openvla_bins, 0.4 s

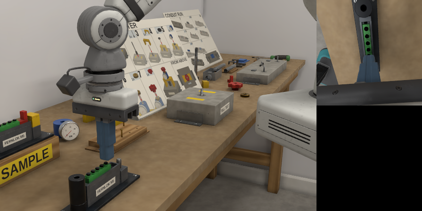R -94 85 726, 0 96 28, -88 -14 45, 0. Camera 362, 0 -96 -28

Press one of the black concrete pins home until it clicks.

129 140 132 128 128 128 0
